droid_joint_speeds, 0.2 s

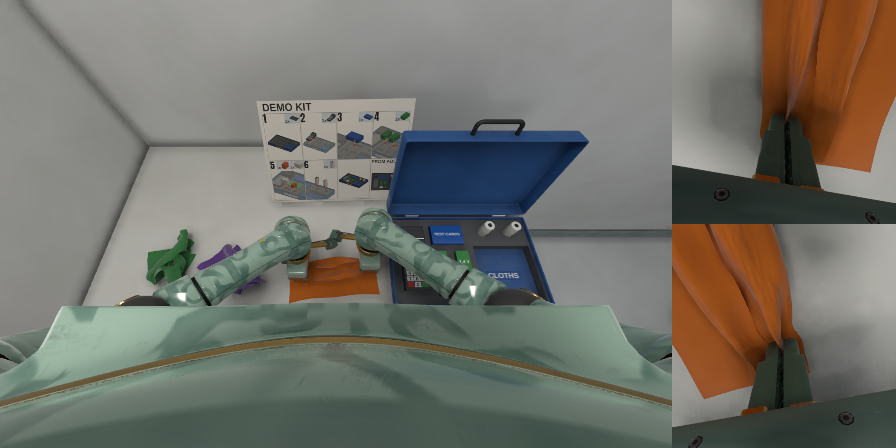R joints 19 11 -53 76 49 -94 -14, 332 -83 14, 0 -1 -100, 100 0 0, 3. L joints 17 15 -56 81 50 -94 -12, 312 94 14, 0 1 -100, -100 0 0, 2. Torso joints 517. Base. Head 0 63. Camera 83 0 734, 45 0 -89, 0 -100 0

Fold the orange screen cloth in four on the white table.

[-0.06, 0.05, 0.03, 0.23, 0.05, -0.19, 0.12, 0.96, -0.05, 0.04, 0.02, 0.20, 0.03, -0.16, 0.12, 1.00, 0.000, 0.000, 0.000, 0.00, 0.00, 0.00]
